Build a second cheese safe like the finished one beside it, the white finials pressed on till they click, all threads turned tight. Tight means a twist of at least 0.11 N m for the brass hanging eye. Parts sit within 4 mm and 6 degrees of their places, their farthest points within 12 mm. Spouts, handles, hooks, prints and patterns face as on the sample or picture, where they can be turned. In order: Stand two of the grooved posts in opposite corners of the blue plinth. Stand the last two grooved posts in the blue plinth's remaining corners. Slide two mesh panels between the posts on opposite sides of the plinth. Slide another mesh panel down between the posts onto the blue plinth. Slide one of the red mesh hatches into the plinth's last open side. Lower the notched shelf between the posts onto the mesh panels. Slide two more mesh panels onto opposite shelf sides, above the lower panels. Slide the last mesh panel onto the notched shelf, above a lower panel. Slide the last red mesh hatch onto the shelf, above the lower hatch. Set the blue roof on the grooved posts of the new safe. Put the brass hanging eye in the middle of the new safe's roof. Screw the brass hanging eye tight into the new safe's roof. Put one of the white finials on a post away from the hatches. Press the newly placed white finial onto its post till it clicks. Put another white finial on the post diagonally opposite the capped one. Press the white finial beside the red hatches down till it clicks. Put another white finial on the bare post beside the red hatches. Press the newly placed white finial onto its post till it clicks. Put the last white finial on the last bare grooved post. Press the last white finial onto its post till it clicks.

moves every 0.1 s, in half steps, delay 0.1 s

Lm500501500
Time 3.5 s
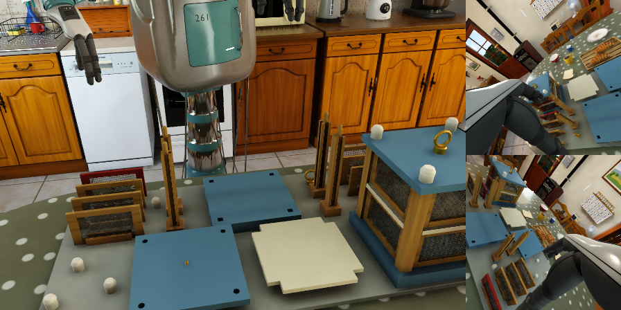C529 R419556454500600500555500417096t515488623i521606624m504606625e381458519 L525532478500600500445500583096t515512623i521394624m504394625e562500548

R500494500t500506501i500494501m500494500 L510504506t500494501i500506501m500506500
R500484500t500511501i500489501m500488500 L523512515t500489501i500511501m500512500
R500482500t500511501i500488501m500488500 L543522526t500489501i500512501m500512500
Rt500512500i500488500m500488500 L563532537t500487500i500512500m500512500
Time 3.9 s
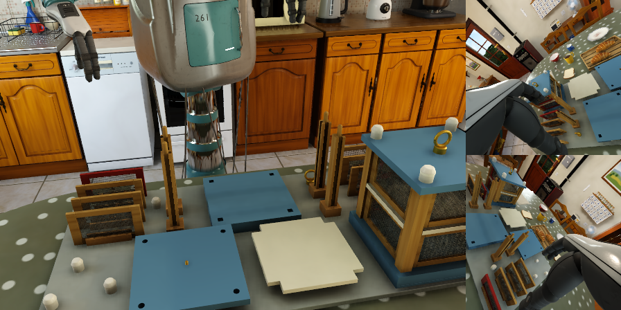C529 R419554454500600500555500417087t515496624i521597626m504598625e381457520 L528533480500600500445500583087t515504624i521403626m504402625e565501549

Rt500512500i500489500m500488500 L575538544t500488500i500511500m500512500
Rt500512500i500489500m500488500 L577540548t500488500i500511500m500512500
Ri500496500m500497500 L577538548i500504500m500503500e564524565
Rt501524498i500486499m500492499 L577538548t501476498i500514499m500508499e560522571
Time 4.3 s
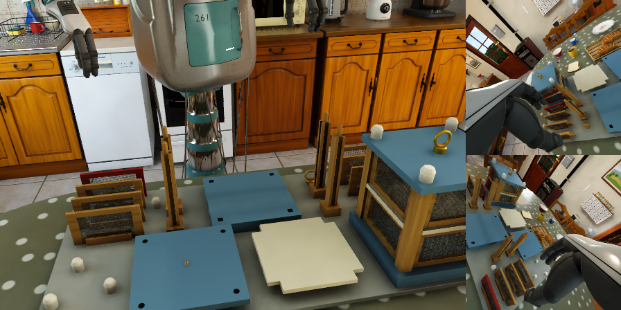C529 R419554454500600500555500417058t515510624i521583626m504584625e381457521 L546542490500600500445500583058t515490624i521417626m504417625e582509563

Rt500502500i500498500m500498500 L578540547t500499500i500501500m500501500e555526574
Rt501514498i500489499m500492499 L578542547t501485498i500512499m500508499e550528577
Rt499490500i500505500m500501500 L577538548t499510500i500495500m500499500e540524576
Rm500501500 L576536546e536524576
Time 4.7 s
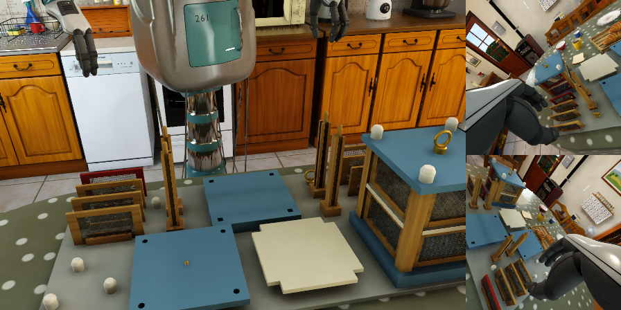C529 R419554454500600500555500417040t516522624i521575625m504579625e381457521 L562551501500600500445500583040t516478624i521425625m504421625e592514580

L562532538t499510501e527518565
L544526527e518512550
L527510514
L510504506
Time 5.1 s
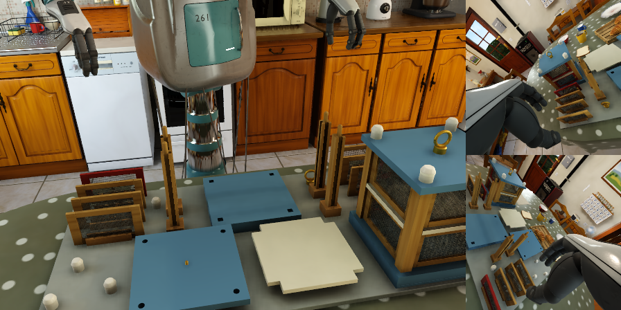C529 R419554454500600500555500417054t515512624i521581625m504581625e381457521 L573556507500600500445500583054t515488625i521419625m504419625e596517590

hold
hold
hold
hold
R506500499498498497500
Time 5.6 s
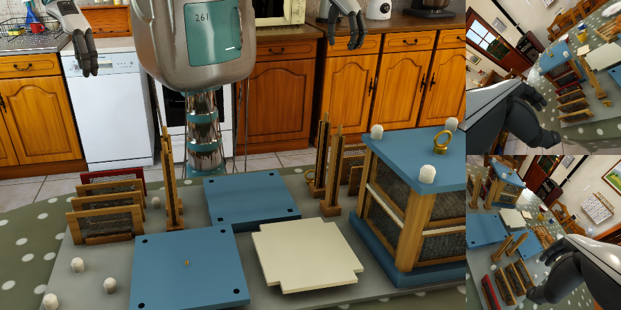C529 R419554454500600500555500417054t514512624i521581625m504581625e381457520 L573556507500600500445500583055t515488625i521418625m504419625e596517591

R515500494494498494500
R523500489492496491500 L500500500
R531498486489494485500
R540494481484492481500
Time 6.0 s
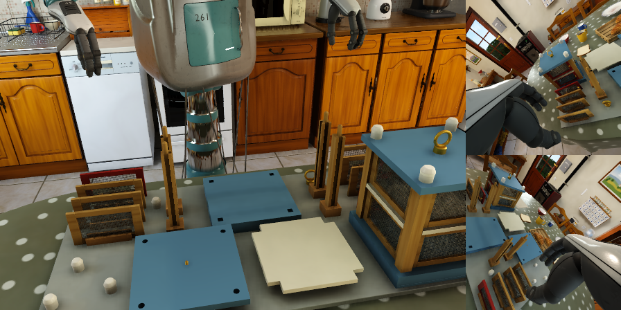C529 R423554452506600496557493418054t514512624i521581625m504581625e377460519 L573556507500600500445500583055t515488625i521418625m504419625e596517591

R547492477482492481500
R554488473480492477500
R560482472476494475500e456564480
R563476470472496472500e455574478
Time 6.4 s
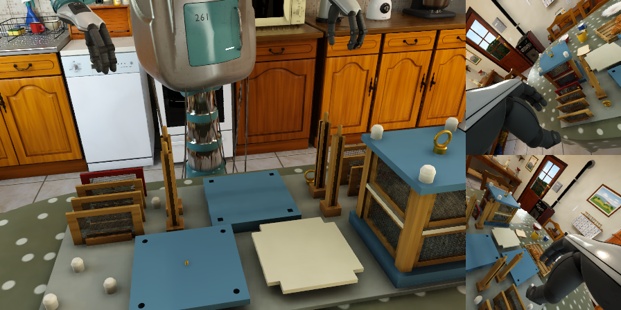C529 R432552448519597485559476423054t514512624i521581625m504581625e372467516 L573556507500600500445500583055t515488625i521418625m504419625e596517591

R565472469472498472500e460580472
R567466468472500472500e466586469
R565460469472504472500e473596465
R564458471475506473500e479604461
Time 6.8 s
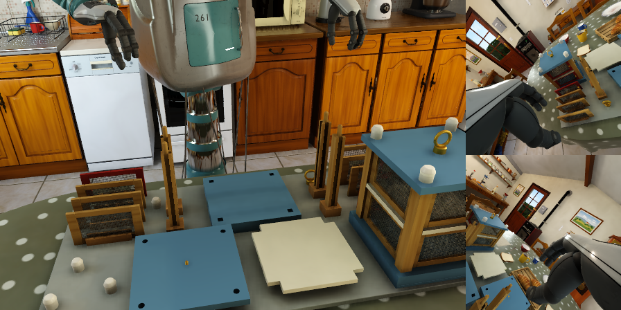C529 R447545440538586467553450431054t515512624i521581625m504581625e364484511 L573556507500600500445500583055t515488625i521418625m504419625e596517591

R565456476479508475500e493608456
R561460478484510477500e508604454
R560482479500508477500e518604452
R562514480522504473500e532610451
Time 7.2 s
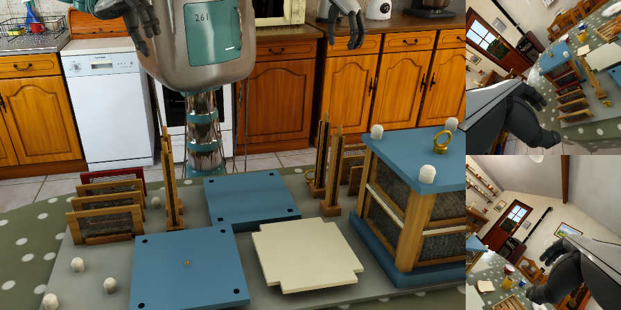C529 R461536434551572452538431438054t515512624i521581625m504581625e362505502 L573556507500600500444500583055t515488625i521418625m504419625e596517591

R575532486536496470500e545602450
R591538497540488469500e559596451
R601532506540486477500e569584452
R588536508536496495500e578568454
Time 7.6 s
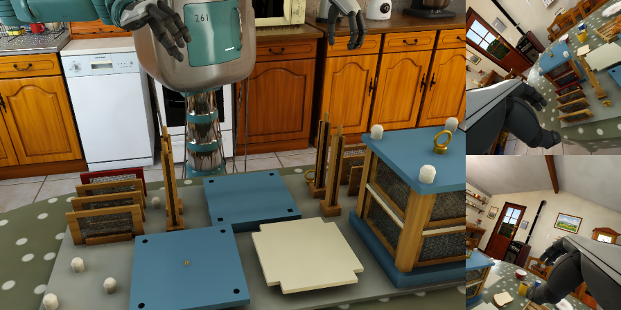C529 R477540432566569469526440424054t515512624i521581625m504581625e371527491 L573556507500600500445500583055t515488625i521418625m504419625e596517590

R563538509527506519500
R542540517520508534500
R530536527517502541500
R523532535514498543500
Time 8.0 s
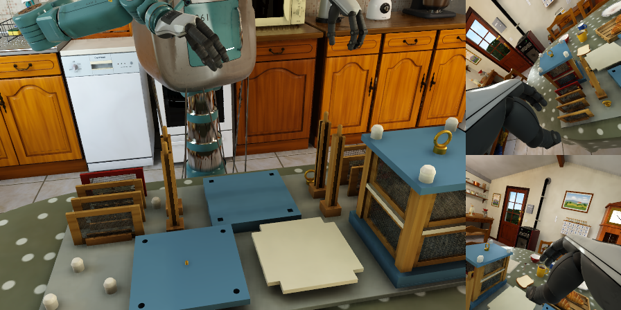C529 R493550436556581485530463412054t515512624i521581625m504581625e390537481 L573556507500600500445500583055t515488625i521418625m504419625e596517590

R519526540511494542500
R516518544510492541500
R509512543509490539500e555496479
R505508541508488537500
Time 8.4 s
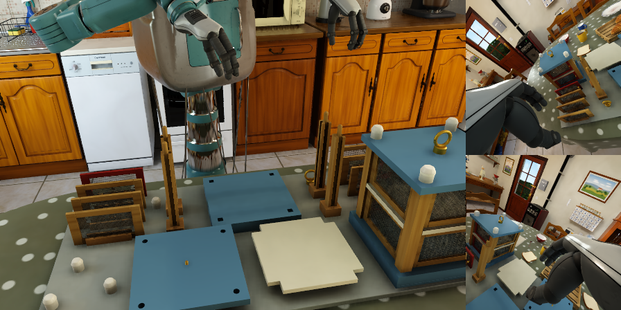C529 R496555445529595494543482412054t515512624i521581625m504581625e402537475 L573556507500600500445500583055t515488625i521418625m504419625e596517590

R501504537506488534500
R498500532503490528500
R496500525502492522500
R498500520503492517500
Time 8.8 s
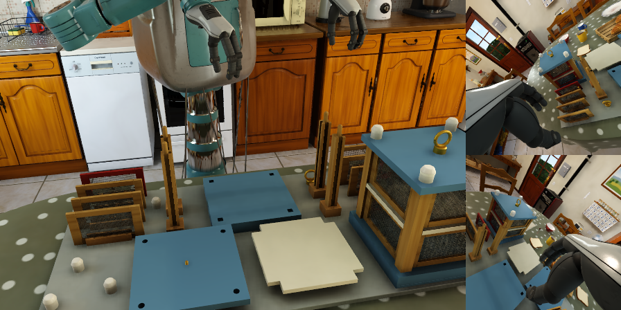C529 R495556453507600499553496415054t515512624i521581625m504581625e410534473 L573556507500600500445500583055t515488625i521418625m504419625e596517590

R499498510502496511500
R500498504500498504500
hold
hold
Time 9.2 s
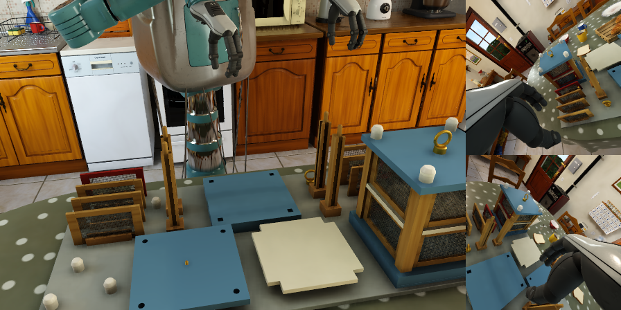C529 R494556455500600500555500417054t515512624i521581625m504581625e412533472 L573556507500600500445500583055t515488625i521418625m504419625e596517590

hold
B501501496
B505504485
B511508470
B517512455
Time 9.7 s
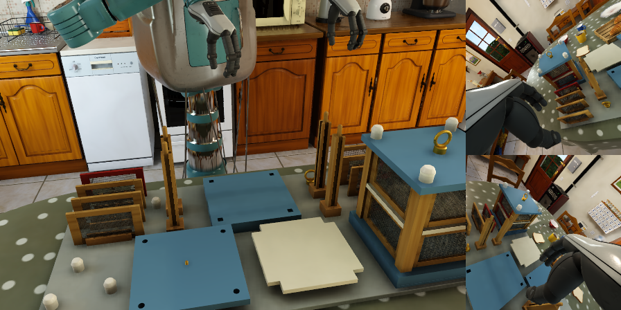C529 R492556454500600500553500415054t515512624i521581625m504581625e409533474 L572556504500600500447500585055t515488625i521418625m504419625e599517584

B521515443
B524516436
B525517433
B524516434
